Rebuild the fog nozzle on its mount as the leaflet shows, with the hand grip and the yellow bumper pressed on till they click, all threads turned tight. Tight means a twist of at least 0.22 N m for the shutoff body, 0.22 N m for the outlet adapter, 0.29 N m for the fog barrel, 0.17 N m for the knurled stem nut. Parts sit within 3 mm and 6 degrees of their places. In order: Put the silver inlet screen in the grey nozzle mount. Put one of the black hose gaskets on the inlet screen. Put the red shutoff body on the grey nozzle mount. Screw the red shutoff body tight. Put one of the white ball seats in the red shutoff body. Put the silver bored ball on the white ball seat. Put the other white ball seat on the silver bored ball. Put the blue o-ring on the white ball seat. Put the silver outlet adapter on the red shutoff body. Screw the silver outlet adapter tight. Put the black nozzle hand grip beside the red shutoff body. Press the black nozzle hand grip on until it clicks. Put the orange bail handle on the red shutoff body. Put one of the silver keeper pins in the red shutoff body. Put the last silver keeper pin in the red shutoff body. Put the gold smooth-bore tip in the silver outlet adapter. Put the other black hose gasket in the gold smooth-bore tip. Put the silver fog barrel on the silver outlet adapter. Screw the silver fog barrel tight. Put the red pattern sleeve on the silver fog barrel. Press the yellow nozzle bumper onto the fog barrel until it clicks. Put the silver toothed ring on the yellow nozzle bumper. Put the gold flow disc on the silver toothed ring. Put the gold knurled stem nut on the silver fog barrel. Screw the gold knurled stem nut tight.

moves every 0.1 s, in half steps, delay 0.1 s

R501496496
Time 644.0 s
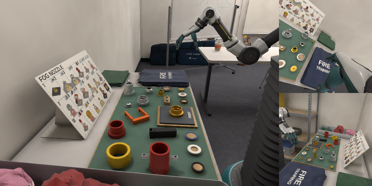C525 R572559541500600500404500529096t515488623i521606624m504606625r487607622l472604602e646562505

hold
Ri501500500r500489501l500498501
Ri502500500m501500500r500458494l502476507
Ri502500500m502500500r502437467l506446496
Rm502500500r503449447l507439468
R502498498r502477457l505461455
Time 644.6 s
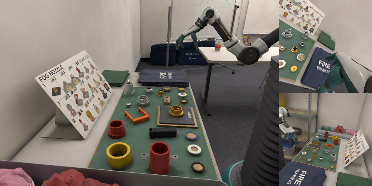C525 R572559541500600500404500529096t515488623i523605624m505606625r488550602l476562606e646562505

Rl501489465
Rl500500486
Rr500500498l501500496
Rr500500498l501500498
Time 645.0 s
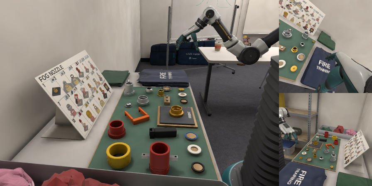C525 R572559541500600500404500529096t515488623i523606624m506606625r490539570l479538563e646562505

Rr500500498l501500498e506496501
R501498496r500500498e511490498
Rr500500498l500500499e515484497
Re519482498
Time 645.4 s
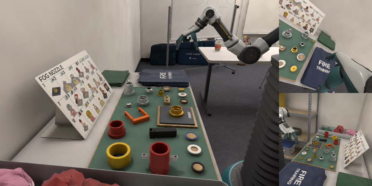C525 R572559541500600500404500529096t515488623i523606624m506606625r490539568l479538561e648561505

Rr500501499l500501499e521478498
Rr500501499e523476497
Re523474497
Re521476498
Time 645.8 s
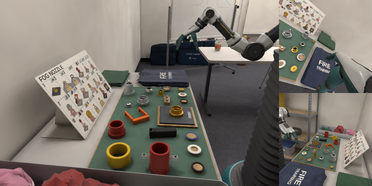C525 R572559541500600500404500529096t515488623i523606624m506606625r490540567l479539560e652556504

R502498498e519476498
Re516480499
R502496498e513482499
Re508488500
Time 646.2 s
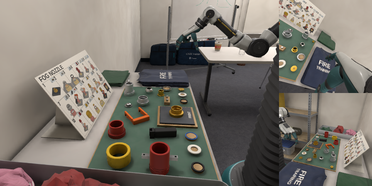C525 R572559541500600500404500529096t515488623i523606624m506606625r490540566l479539560e655551504

hold
hold
hold
hold
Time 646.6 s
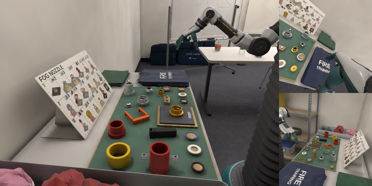C525 R572560541500600500404500529096t515488623i523606624m506606625r490540566l479539560e655551503

hold
hold
B500500502
B501499508
B502498516
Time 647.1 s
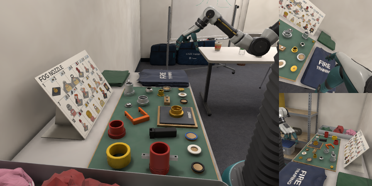C525 R571559540500600500404500528096t515488623i523606624m506606625r490540566l479539560e655551503

B504496525
B505495534
B506495542
B507494550
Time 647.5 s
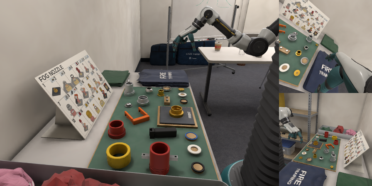C525 R563559530500600500402500519096t515488623i523606624m506606625r490540566l479539560e649551501

B509493557
B510492564
B511491570
B511490576
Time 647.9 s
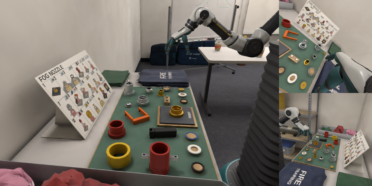C525 R549559509500600500400500502096t515488623i523606624m506606625r490540566l479539560e639551496

B512490579
B512490582
B513490585
B513489587
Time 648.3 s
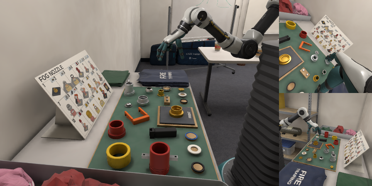C525 R536559478500600500402500478096t515488623i523606624m506606625r490540566l479539560e627551486

B513489587
R502496498 B513489588
B513490586
B513490584
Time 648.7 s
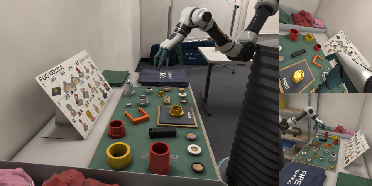C525 R531559443500600500411500455096t515488623i523606624m506606625r490540566l479539560e618551474

B513490582
B512490578
B511491574
B510492567
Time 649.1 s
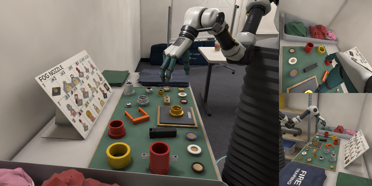C525 R535559411500600500423500436096t515488623i523606624m506606625r490540566l479539560e612551460

B509492562
B508493553
B506494546
B505495538
